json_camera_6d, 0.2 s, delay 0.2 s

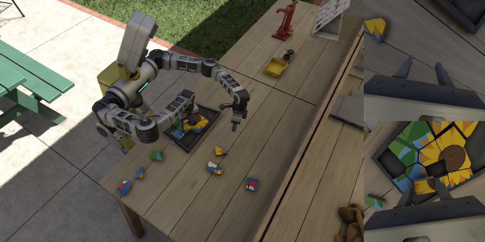R 26 17 1416, 0 63 77, 86 -39 32, 52. L 278 20 1396, 0 63 77, 29 -74 60, 58. Base. Camera 1173, 0 -63 -78
{"right": {"position": [0.026, 0.017, 1.416], "rotation": [-0.507, -0.666, 0.547, 0.862, -0.395, 0.318], "gripper": 0.052}, "left": {"position": [0.278, 0.020, 1.396], "rotation": [-0.957, -0.223, 0.186, 0.291, -0.742, 0.604], "gripper": 0.058}, "base": [0.000, 0.000, 0.000]}

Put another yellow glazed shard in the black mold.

{"right": {"position": [0.045, -0.010, 1.445], "rotation": [-0.657, -0.578, 0.483, 0.754, -0.511, 0.413], "gripper": 0.043}, "left": {"position": [0.278, 0.019, 1.396], "rotation": [-0.957, -0.220, 0.191, 0.291, -0.741, 0.605], "gripper": 0.058}, "base": [0.000, 0.000, 0.000]}
